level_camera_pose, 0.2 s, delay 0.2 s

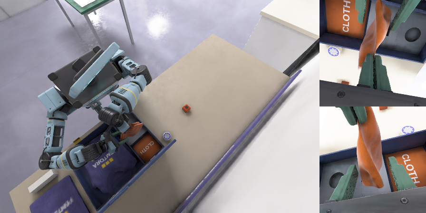R -275 864 240, 62 55 56, 67 0 -75, 54. L -238 798 276, 12 99 11, -67 0 74, 2. Base. Camera 1850, -6 89 45, 100 6 0
R431716310562555556567500425054 L440699319512599511433500574002 B500500500

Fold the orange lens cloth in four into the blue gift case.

R431716310562555556567500425035 L441699319512599511433500574000
